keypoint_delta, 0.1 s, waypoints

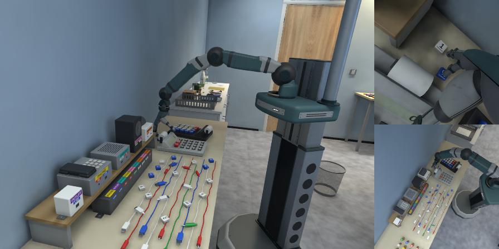R -102 511 1325, 51 84 -17, -80 54 27, 96, tips 20 -13 123, 26 140 102, 4 112 124. Base. Camera 1373, 2 32 95, 100 -5 0

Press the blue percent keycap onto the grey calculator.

R503502502501498498501499499t500500501i500500500m500505500 B500500500
